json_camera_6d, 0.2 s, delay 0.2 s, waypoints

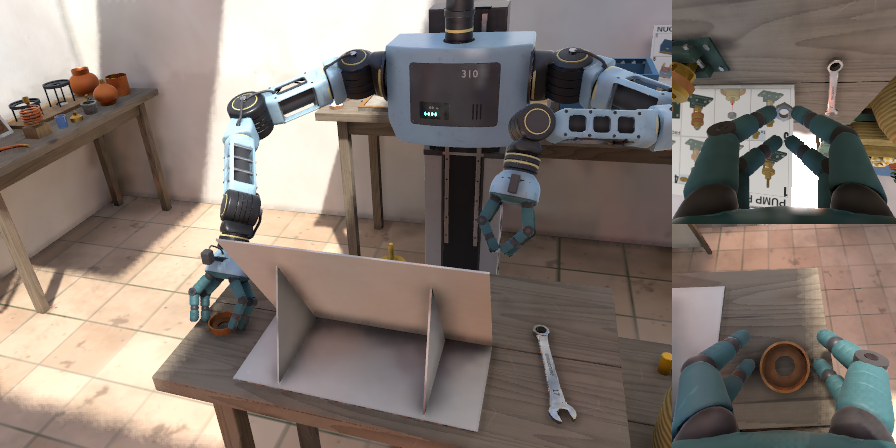R -228 184 1079, -17 98 -13, -93 -11 36, 69, tips 19 -43 131, 19 42 131, -19 42 131, -19 -42 131. L 292 39 981, -24 97 1, 90 22 -38, 13, tips 19 15 131, 19 -15 131, -19 -9 129, -19 9 129. Base. Camera 1503, -9 -86 -50
{"right": {"position": [-0.228, 0.184, 1.079], "rotation": [-0.338, -0.179, -0.924, -0.926, -0.112, 0.361], "gripper": 0.069, "thumb": [0.019, -0.043, 0.131], "index": [0.019, 0.042, 0.131], "middle": [-0.019, 0.042, 0.131], "ring": [-0.019, -0.042, 0.131]}, "left": {"position": [0.292, 0.039, 0.981], "rotation": [0.370, 0.085, 0.925, 0.898, 0.223, -0.380], "gripper": 0.013, "thumb": [0.019, 0.015, 0.131], "index": [0.019, -0.015, 0.131], "middle": [-0.019, -0.009, 0.129], "ring": [-0.019, 0.009, 0.129]}, "base": [0.000, 0.000, 0.000]}

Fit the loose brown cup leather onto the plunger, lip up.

{"right": {"position": [-0.228, 0.184, 1.078], "rotation": [-0.338, -0.179, -0.924, -0.926, -0.111, 0.361], "gripper": 0.046, "thumb": [0.019, -0.035, 0.131], "index": [0.019, 0.034, 0.131], "middle": [-0.019, 0.034, 0.131], "ring": [-0.019, -0.035, 0.131]}, "left": {"position": [0.292, 0.039, 0.981], "rotation": [0.373, 0.079, 0.924, 0.898, 0.220, -0.381], "gripper": 0.000, "thumb": [0.019, 0.013, 0.130], "index": [0.018, -0.012, 0.130], "middle": [-0.019, -0.012, 0.130], "ring": [-0.019, 0.012, 0.131]}, "base": [0.000, 0.001, 0.000]}
